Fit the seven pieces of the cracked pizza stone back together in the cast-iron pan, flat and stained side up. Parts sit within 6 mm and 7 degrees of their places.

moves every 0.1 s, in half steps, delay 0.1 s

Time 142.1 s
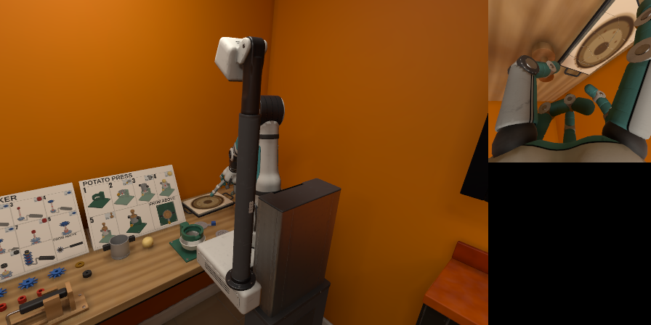C520 R489653577486588545464453581057t500462646i612463629m521529647r480528647l520507593e520535472

done
